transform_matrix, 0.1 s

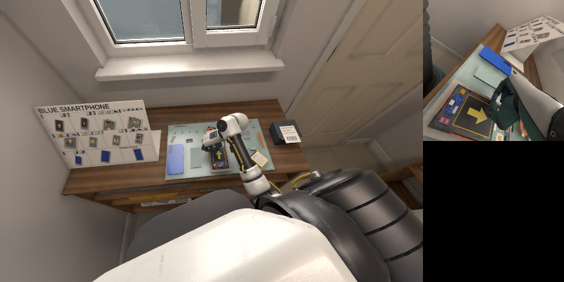R 397 -175 41, -1 -1 -100, 37 93 -2, 0, tips 17 38 107, 19 52 108, 6 44 67, -10 42 59, -22 41 54. Base. Camera 64 -31 708, 49 -21 -85, -39 -92 1
matrix: -0.928 0.373 -0.008 0.397 0.373 0.928 -0.014 -0.175 0.002 -0.017 -1.000 0.041; gripper: 0.000; thumb: 0.017 0.038 0.107; index: 0.019 0.052 0.108; middle: 0.006 0.044 0.067; ring: -0.010 0.042 0.059; little: -0.022 0.041 0.054
base: 0.000 0.000 0.000

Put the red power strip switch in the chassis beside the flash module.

matrix: -0.928 0.373 -0.008 0.397 0.373 0.928 -0.014 -0.175 0.002 -0.016 -1.000 0.041; thumb: 0.017 0.043 0.104; index: 0.019 0.050 0.107; ring: -0.011 0.042 0.059; little: -0.021 0.040 0.054
